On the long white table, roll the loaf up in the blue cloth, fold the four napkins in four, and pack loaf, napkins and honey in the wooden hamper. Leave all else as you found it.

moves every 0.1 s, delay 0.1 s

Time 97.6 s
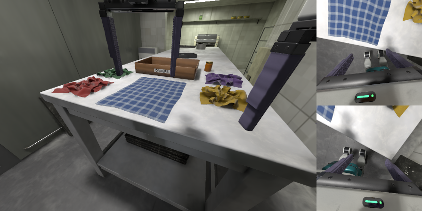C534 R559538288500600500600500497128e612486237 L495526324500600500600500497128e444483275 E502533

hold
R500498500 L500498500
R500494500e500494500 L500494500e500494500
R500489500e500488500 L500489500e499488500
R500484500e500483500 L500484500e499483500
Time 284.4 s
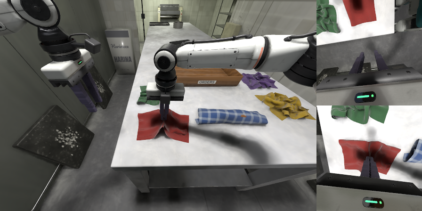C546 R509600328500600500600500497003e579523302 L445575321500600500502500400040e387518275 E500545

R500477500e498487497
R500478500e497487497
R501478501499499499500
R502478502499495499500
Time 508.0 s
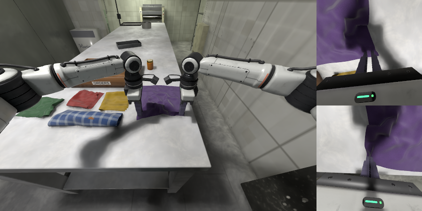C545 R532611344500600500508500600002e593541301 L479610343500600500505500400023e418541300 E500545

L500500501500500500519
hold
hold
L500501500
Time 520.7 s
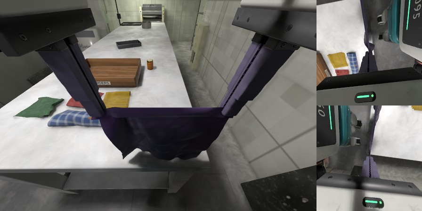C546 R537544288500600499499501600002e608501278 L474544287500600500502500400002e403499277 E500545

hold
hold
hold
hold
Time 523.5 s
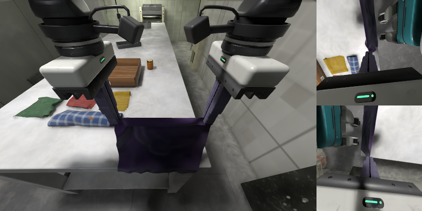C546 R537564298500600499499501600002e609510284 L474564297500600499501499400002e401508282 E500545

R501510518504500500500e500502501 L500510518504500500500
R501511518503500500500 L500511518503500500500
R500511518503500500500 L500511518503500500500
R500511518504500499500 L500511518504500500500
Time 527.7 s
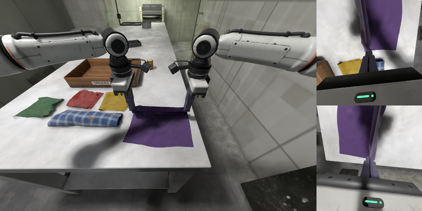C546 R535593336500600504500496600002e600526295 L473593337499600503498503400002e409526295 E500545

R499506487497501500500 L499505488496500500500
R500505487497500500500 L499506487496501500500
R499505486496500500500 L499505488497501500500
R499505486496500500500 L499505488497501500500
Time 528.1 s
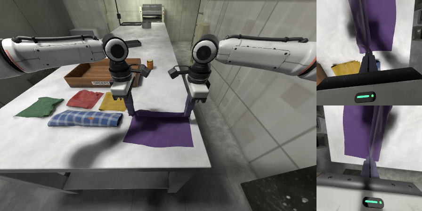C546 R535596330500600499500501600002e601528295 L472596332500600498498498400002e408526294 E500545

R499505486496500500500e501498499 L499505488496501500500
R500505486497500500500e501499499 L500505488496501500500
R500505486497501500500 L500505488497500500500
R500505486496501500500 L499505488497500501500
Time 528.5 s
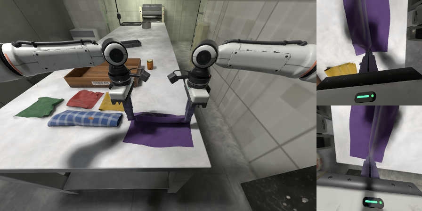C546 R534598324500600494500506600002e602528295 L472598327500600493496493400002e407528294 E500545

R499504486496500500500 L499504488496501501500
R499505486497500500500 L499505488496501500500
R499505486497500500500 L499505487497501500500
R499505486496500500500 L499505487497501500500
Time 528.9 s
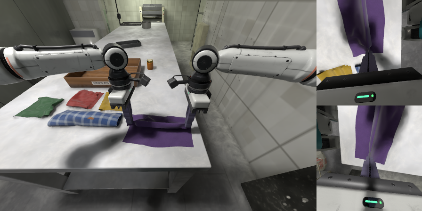C546 R534600318500599489501511599002e603529294 L472600321499599489496489401002e406529294 E500545

R500505485496500500500 L499505488496500500500e498500499
R500505486496501500500 L499505488496500500500
R500505489497501500500 L499505489497501501500
R500506492497500500500 L499506493497501501500
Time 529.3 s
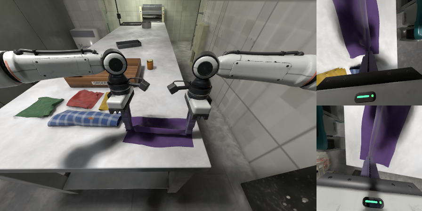C546 R534603311500599484502516599002e604531294 L472603316499599484495484401002e405530293 E500545

R500507495497500500500 L500507496497500500500
R500508496497500500500 L500507496
R500509497499500500500 L500508497
R500510499503500500500 L500510499502500500500
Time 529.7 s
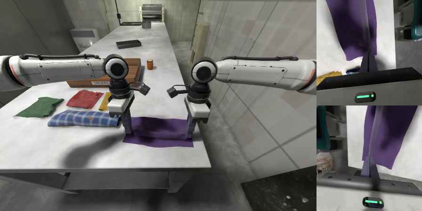C546 R534606308500598480502520598002e604533294 L472605313499598480495480402002e405531293 E500545

R500509502506500500500 L500510502505500500500
R500506504509500500500e504496497 L500506504509500499500
R500504504511500499500e504494497 L500504504511500499500
R500503504511500499500e504495497 L499503504511500499500
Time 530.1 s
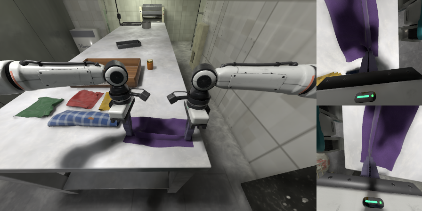C546 R534609309500599488502512599002e605533294 L472609314499599488495488401002e404532293 E500545

R500502504508500500500 L500502504508500499500
R500501502504500500500 L500501502504500500500
hold
hold
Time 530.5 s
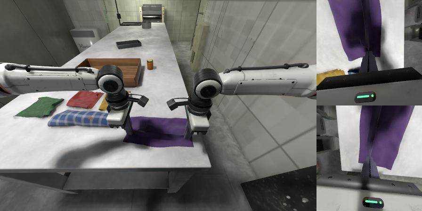C546 R534610310500600500502500600002e606532293 L472610315500600500495500400002e401532291 E500545

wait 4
R501501500 L500501500
hold
R500501500 L500501500
R500501500500500500510 L500501500500500500510
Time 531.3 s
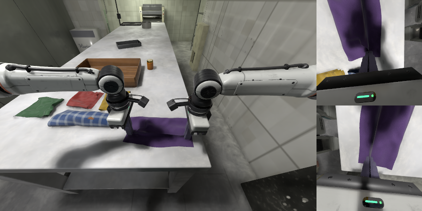C546 R534610310500600500502500600002e606532293 L472610315500600500495500400002e401532291 E500545

R500501499500500500507 L500501499500500500508
R500500497500500500512 L500501497500500500515
R500500497 L500501496
R500500497500500500517 L500500496500500500522
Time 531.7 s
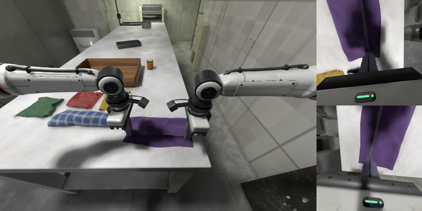C546 R534611310500600500502500600006e606532293 L472611314500600500495500400002e401532291 E500545

R500500497 L500500496
R500500497500500500513 L500500496500500500516
R500500497 L500500496
R500500496500500500506 L500499496500500500508
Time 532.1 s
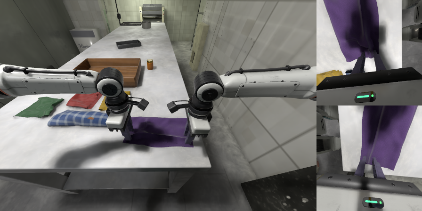C546 R534611308500600500502500600025e607532293 L472611312500600500495500400031e401532291 E500545

R500500496 L500500496
R500501497500500500506 L500501496500500500507
R500502497 L500502496
R500503497 L500502497
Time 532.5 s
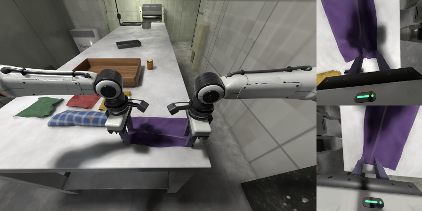C546 R534611307500600500502500600037e607532292 L472611311500600500495500400046e400532290 E500545

hold
L500501499
R500502499
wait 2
R500493499 L500492499
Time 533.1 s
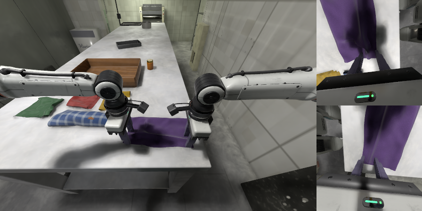C546 R534611307500600500502500600037e607533292 L472611310500600500495500400046e400532290 E500545

R500483499 L500482499
R500478500 L500477500
R500479500 L500479500
R500488500 L500488501
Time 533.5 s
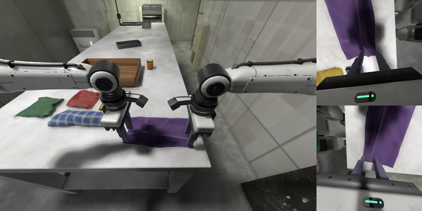C546 R534604306500600500502500600037e607530292 L472604310500600500495500400046e400529290 E500545

L500496501
hold
L500500500
R501499500 L501500500500499500500
R506496499 L504498501500493500500
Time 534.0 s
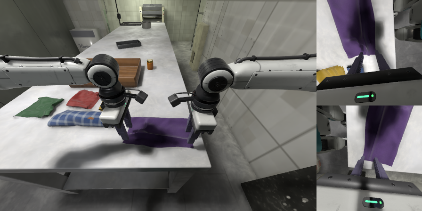C546 R534602306500600500502500600037e607529291 L472602310500600500495500400046e400528289 E500545

R512493498500499500503 L508496503500487500503
R515492497 L511496503500484500500
R516492497500499500505 L511496503500484500505e510494505
R515492497 L510495503500484500500e510492504
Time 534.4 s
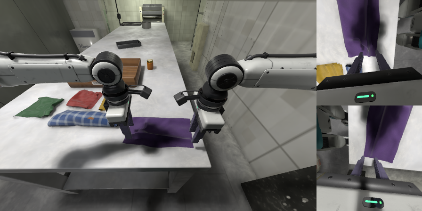C546 R538599305500600500501500600037e611528288 L475600311500600500511500401049e403527291 E500545

R515492497500499500506 L510495503500484500500
R515492497 L510496503500484500500
R515492497500499499500 L511495503500484500504
R515491497 L511495503500484499500
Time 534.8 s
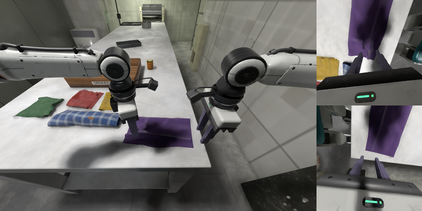C546 R545596304500600500500500600043e617528283 L479598312499600500535500406051e407524293 E500545

R515491497499499500504e511496487 L510496503500484499500
R514493497 L511499504500484500500
R513494497 L513502504500484500505
R512494496 L513504504500484500500
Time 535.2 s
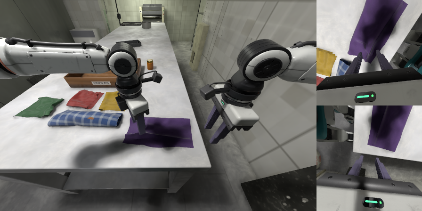C546 R551592303500600500498500600047e622527278 L484597314500600500557500418055e412523295 E500545

R512494496500500499503 L512504504500484500503
R512494496 L512503504500484500500
R512494497 L512503505501484500500e513497504
R513494497 L513504504501484500500e513495503
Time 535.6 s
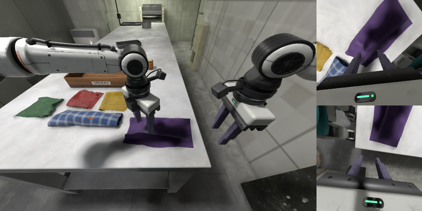C546 R557590301500600500498500600050e626527273 L490598316500600499576500435063e417523297 E500545

R513494496500500500503 L513504504500484500505
R512494496 L512503505500484500500
R512494497 L512503505500484499503
R512494497 L513504504500485499500
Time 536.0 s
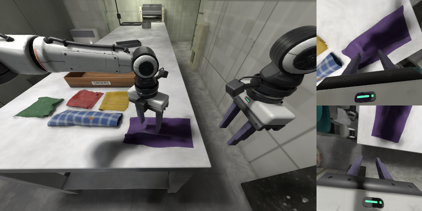C546 R562587300500600500498500600053e630528267 L495600318499600500590500456068e423522299 E500545

R512494497500500500505 L513504504500485500500
R512494496 L513507504500484500500
R512495495 L512513504500484500500
R511495494 L510520503501487500500
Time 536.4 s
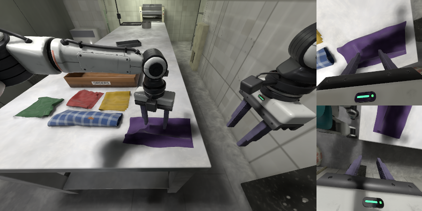C546 R568584298500600500498500600058e633529262 L501602320500600499598500479071e429523301 E500545

R510495493 L507524502501491500500
R506497495 L504516501e505505502
R502499498500500500503 L501505501500499499500
L500500500
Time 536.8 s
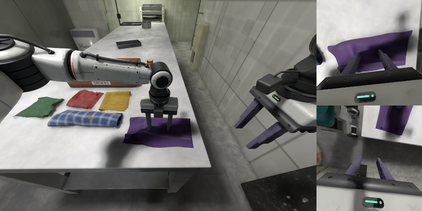C546 R572582296500600500498500600058e635530258 L504611321499600500600501493071e433527302 E500545

L500500500500500500500
L500500500
hold
hold
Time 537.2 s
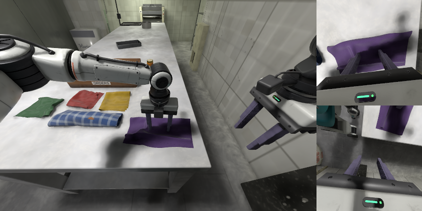C546 R572582296500600500498500600061e635530258 L504611321500600500600500493071e433527302 E500545

hold
L500502500
L500504500
L500505500
L500505500
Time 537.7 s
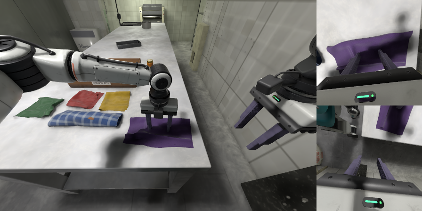C546 R572582296500600500498500600061e635530258 L504612321500600500600500493071e433528302 E500545

L500506500
L500507500
hold
L500508500
hold
L500507500500500500496
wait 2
L500508500
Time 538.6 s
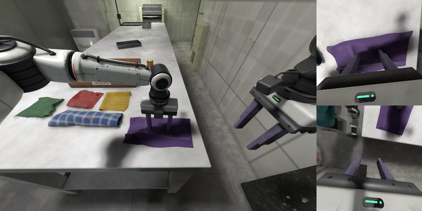C545 R572582296500600500498500600061e635530258 L504612321500600500600500493071e433528303 E500545

hold
hold
L500507500499500500494
hold
L499507499500500500495
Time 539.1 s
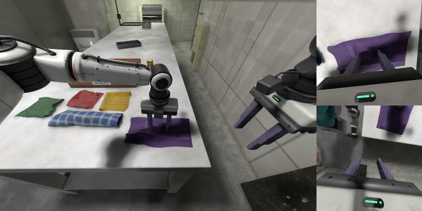C545 R572582296500600500498500600061e635530258 L504612321500600500600500493062e433528303 E500545

hold
L499507499500500500494
hold
L499507499499500500495
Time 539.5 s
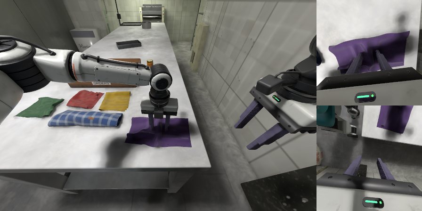C545 R572582296500600500498500600061e635530258 L504612321500600501600500493052e433528303 E500545

hold
L500507500499500500493
hold
L499507499500500500493
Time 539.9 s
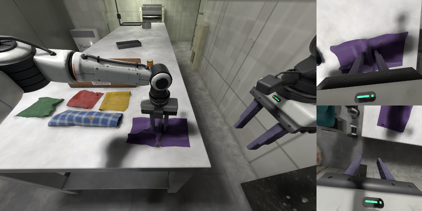C545 R572582296500600500498500600061e635530258 L504612321500600500600500493041e433528303 E500545

hold
L499507499500500500492
hold
L499507499499500500492
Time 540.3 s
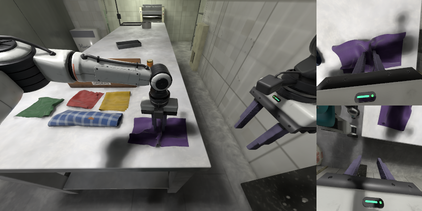C545 R572582296500600500498500600061e635530258 L504612321500600501600500493027e433528303 E500545

hold
L499507500499500500493
hold
L500508499500500500495
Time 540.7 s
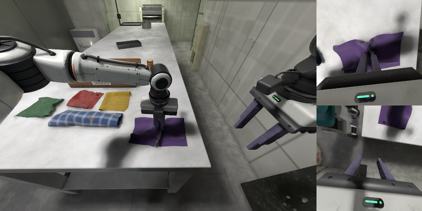C545 R572582296500600500498500600061e635530258 L504612321500600500600500493013e433528303 E500545

hold
L500507499500500500497
hold
hold
